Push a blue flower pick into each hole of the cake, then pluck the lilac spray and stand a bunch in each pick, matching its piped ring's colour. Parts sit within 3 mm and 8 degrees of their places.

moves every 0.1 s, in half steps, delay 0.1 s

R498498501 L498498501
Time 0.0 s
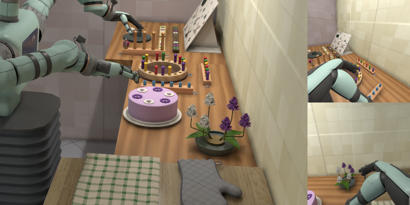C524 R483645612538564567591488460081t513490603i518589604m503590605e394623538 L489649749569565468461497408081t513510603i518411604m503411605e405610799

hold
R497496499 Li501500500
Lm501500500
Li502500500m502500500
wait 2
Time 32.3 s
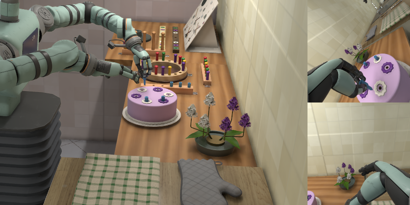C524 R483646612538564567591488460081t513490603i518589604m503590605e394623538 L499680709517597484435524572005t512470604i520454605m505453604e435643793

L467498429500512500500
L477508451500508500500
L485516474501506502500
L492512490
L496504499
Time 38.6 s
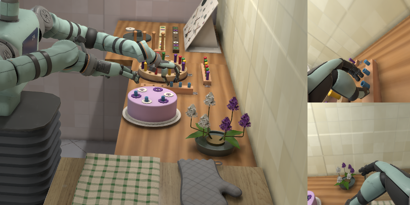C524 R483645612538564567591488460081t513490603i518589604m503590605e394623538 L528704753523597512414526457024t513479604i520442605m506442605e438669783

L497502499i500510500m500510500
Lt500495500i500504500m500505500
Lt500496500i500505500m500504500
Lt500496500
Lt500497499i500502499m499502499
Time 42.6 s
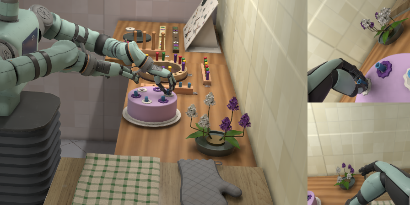C524 R482645612538564567591488460081t513490603i518589604m503590605e394623538 L522690695532594510406530518005t512470604i520452605m505451606e455669762

hold
L501506502500500500500t501494498m500506497
L498508501505500496500t501493498i499504499m500507497
L497508499509500495500t501491498m500508497
L497508499t501491497i498506498
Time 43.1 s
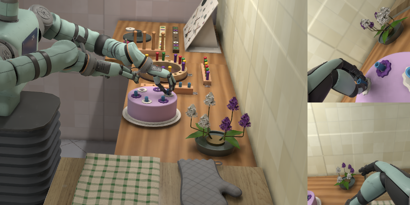C524 R482645612538564567591488460081t513490603i518589604m503590605e394623538 L522691696533593513407531519004t512469604i520453605m505451605e454670762

L499508498502500499500
Lt502493498i499505498m499508497
Lt502494499i499504499m499507497
Lt502495499i500503499m500505498
L498502501t501499500i500501500m500502500
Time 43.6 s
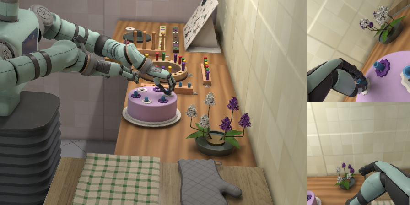C524 R482645612538564567591488460081t513490603i518589604m503590605e394623538 L522691695535593514407532519004t511469604i520453605m505451606e455670761

L497498499t500501500i500499500m501500500
L497496499t500502500m500499500
L497496497t500502500i499498500m500498500
L495494498t500503500i500497500m500498499
L496492499t501506500i500493500m500494499
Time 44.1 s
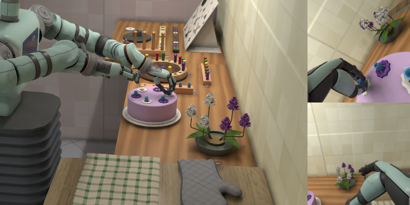C524 R483646612538564567591488460081t513490603i518589604m503590605e394623538 L522690695534593514407531519008t511471604i520452605m505448607e455670761

L498492501t501507501
L498494501t501504501m500496499
Li500498500m500499500
Lt501500500m500501500
L499494503
L499480503497500503500
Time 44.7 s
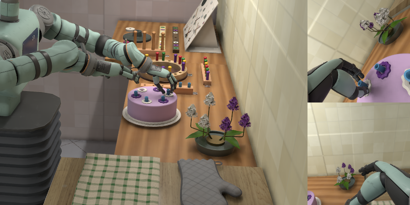C524 R483646612538564567591488460081t513490603i518589604m503590605e394623538 L521690695534593514407531519020t512477605i520445605m505444605e455670761

L501464502492500509500
L514460504487498517500e516470499
L525468504481498524500
L525492504480498522500
L518514504483500518500
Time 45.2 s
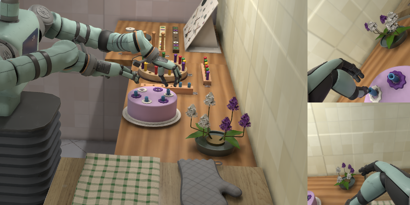C524 R483646612538564567591488460081t513490603i518589604m503590605e394623538 L524683695522597505404521516020t512477604i520445605m505444605e458664760

L508518504491500511500
L501512502
L497508503
L493508504
L495506504
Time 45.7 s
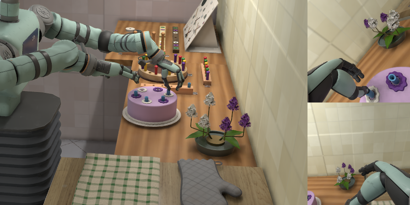C524 R483645612538564567591488460081t513490603i518589604m503590605e394623538 L527686695513599498402514514019t512476604i520445605m505444605e458665760

Lt500503501
Lt500504501
hold
Lt500504501
L499498503t500505501
L501496504
